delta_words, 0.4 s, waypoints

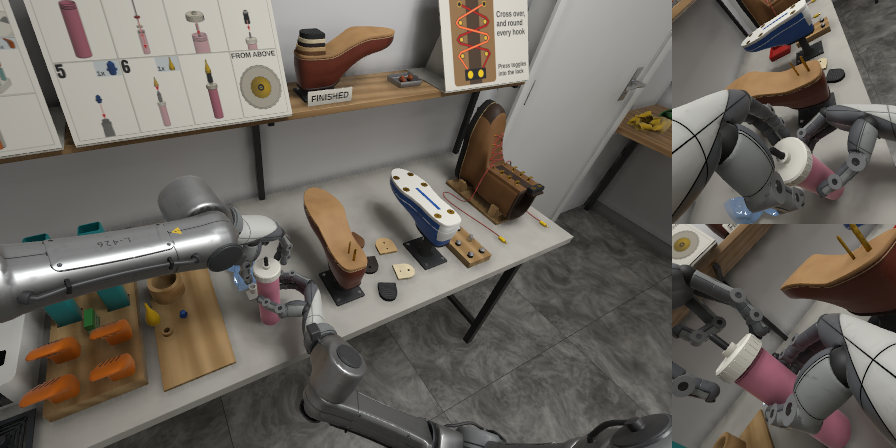R -96 603 455, -91 13 40, 40 0 92, 40, tips 13 19 134, 25 74 136, 6 75 135, -11 76 131. L -102 537 453, -1 100 -1, -64 -1 -76, 63, tips 12 -11 134, 25 -91 135, 7 -90 136, -11 -44 71. Base. Camera 713, 5 67 74, 100 -7 0

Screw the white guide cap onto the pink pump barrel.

R right 0 tipaway 0 close 15t498531492i498484495m500492497r500495498 L right 2 near 1 tipaway 1 ccw 39 open 1t500500500i500500500m500500500r500500500 B500500500
